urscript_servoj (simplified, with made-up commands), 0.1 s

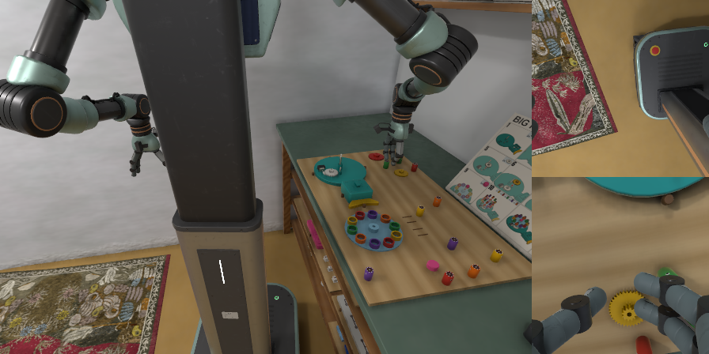R joints -24 53 83 56 -62 -9, 288 -547 82, 0 1 -100, 100 4 0, 21, tips 0 -20 146, 12 19 146, -12 18 147. L joints -48 16 127 11 -77 90, 159 281 111, 0 0 -100, -17 -99 0, 126, tips 0 75 145, 12 -74 147, -12 -74 147. Torso joints 919. Base. Camera -646 -165 608, 84 7 -54, 6 -100 -4
right: servoj([-0.4109, 0.9215, 1.4477, 0.9763, -1.0872, -0.1560])
right: rq_move(213)
right: set_thumb([0.000, -0.020, 0.146])
right: set_index([0.012, 0.019, 0.146])
right: set_middle([-0.012, 0.018, 0.147])
left: servoj([-0.8441, 0.2863, 2.2133, 0.1928, -1.3497, 1.5773])
left: rq_move(0)
left: set_thumb([0.000, 0.075, 0.145])
left: set_index([0.012, -0.074, 0.147])
left: set_middle([-0.012, -0.074, 0.147])
set_torso([0.919])
set_base([0.000, 0.000, 0.0000])

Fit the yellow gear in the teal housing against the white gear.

right: servoj([-0.3216, 0.9021, 1.2804, 1.0025, -1.0826, -0.3161])
right: set_index([0.012, 0.018, 0.147])
left: servoj([-0.8440, 0.2875, 2.2127, 0.1935, -1.3493, 1.5779])
set_base([0.000, 0.000, -0.0001])
